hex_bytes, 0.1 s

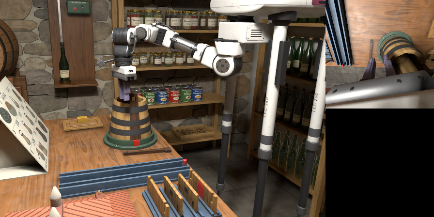R -142 283 1097, 1 100 0, -57 1 82, 24. Base. Camera 502, 0 29 96, 100 -2 0

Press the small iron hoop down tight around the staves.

8058018087EC7F97E6C83800800800
